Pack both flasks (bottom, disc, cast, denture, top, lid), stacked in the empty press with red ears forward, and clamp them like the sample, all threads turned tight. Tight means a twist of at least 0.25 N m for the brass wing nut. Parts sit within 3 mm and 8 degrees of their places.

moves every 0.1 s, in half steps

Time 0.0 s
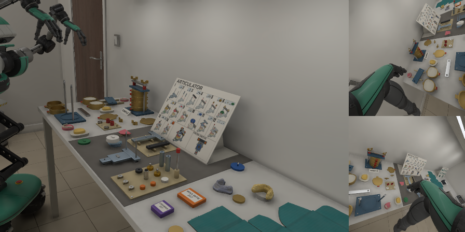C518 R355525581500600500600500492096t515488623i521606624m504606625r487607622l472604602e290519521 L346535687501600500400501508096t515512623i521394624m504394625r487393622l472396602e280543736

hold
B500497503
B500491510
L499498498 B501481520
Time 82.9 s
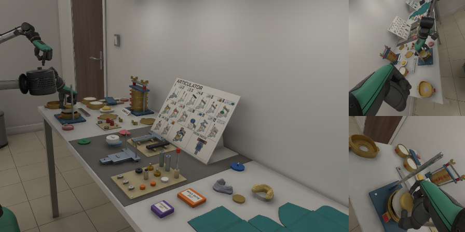C518 R365616603509599495543501590028t516518607i516577607m506545563r490543556l478541551e380559502 L312564653501600500405501532000t521456580i517453624m506456574r490460567l478462560e218553644

hold
hold
hold
R500498500497502499500
R500500500
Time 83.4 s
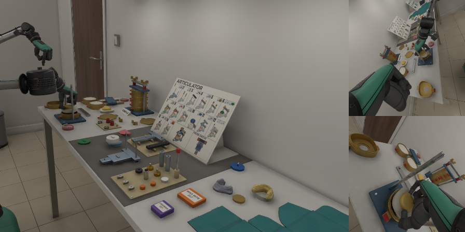C518 R365616602509599494544501590028t516518607i516577607m506545563r490543556l478541551e380559503 L312564653501600500405501532000t521456580i517453624m506456574r490460567l478462560e218553644

R502502499497502499500
R502506499497504499500
R502512499
R499516498e499498503
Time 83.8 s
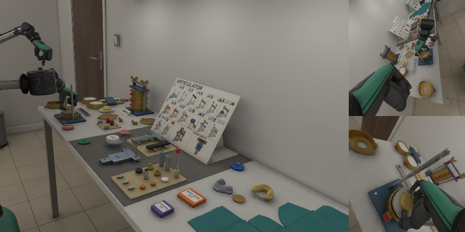C518 R365619602509599492546503589028t516518607i516577607m506545563r490543556l478541551e380559504 L312564653501600500405501532000t521456580i517453624m506456574r490460567l478462560e218553644

R499518498
R500516500500500500500
R500516500
R500510500
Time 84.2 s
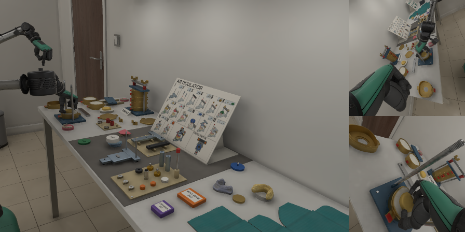C518 R365622602509599492546503589028t516518607i516577607m506545563r490543556l478541551e379560504 L312564653501600500405501532000t521456580i517453624m506456574r490460567l478462560e218553644

R500506500
R499504498
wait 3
Rt500503499i501496500
R500500500t500500501i500499500
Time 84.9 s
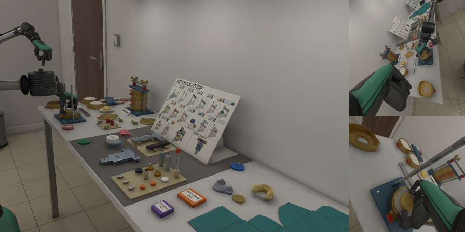C518 R365623602509599492546503589029t516517607i516578607m506545563r490543556l478541551e380561504 L312564653501600500405501532000t521456580i517453624m506456574r490460567l478462560e218553644

R500498500t500499500i500501500
Rt499498500i499502501
R499496498t500498501i499502503
R500494500t499497502i499502504
R500490500t500498502
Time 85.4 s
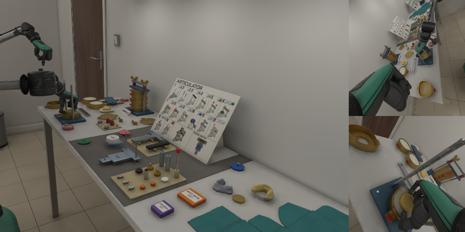C518 R365622602509599492546503589033t516515608i515580610m506545563r490543556l478541551e380560504 L312564653501600500405501532000t521456580i517453624m506456574r490460567l478462560e218553644

R500486500i500502502
R500478500t500499501i500500499m500499502r500499502l500499501
R500470500m500498506r500498504l500499503
R500472500m500498507l501498506
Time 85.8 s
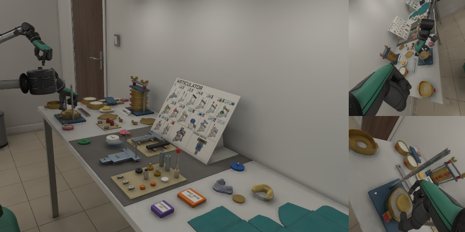C518 R365617602509599492546503589034t516513610i515580610m506544566r490541558l478540553e379559504 L312564653501600500405501532000t521456580i517453624m506456574r490460567l478462560e218553644

R499480498m500499507r500499506
R500488500m500500506
R500492500r500499504l500500502
R500494500r500500502l500500502
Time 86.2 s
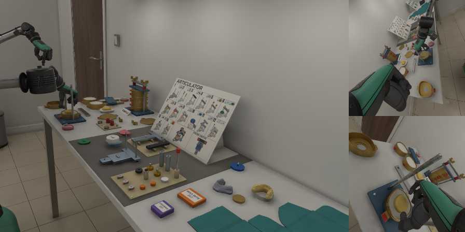C518 R366615602510599492546503589034t516513610i515580610m506543573r491540564l479539557e379558504 L312564653501600500405501532000t521456580i517453624m506456574r490460567l478462560e218553644

Rr500500502
Rr500500502l500500502
R498498501
Rm500500501
hold
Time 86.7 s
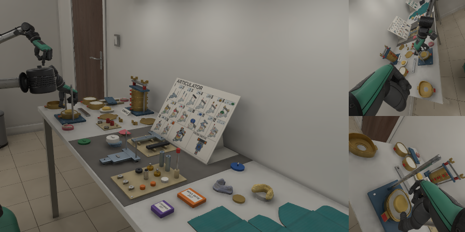C518 R365615602509599492546503589034t516513610i515580610m506543574r491540566l478539560e379557504 L312564653501600500405501532000t521456580i517453624m506456574r490460567l478462560e218553644

hold
Rt500498503i500503505m500500504
Rt503492510i502511512m499502520
Rt500484513i504519514m499523542
Rt497479509i505520508m500555544
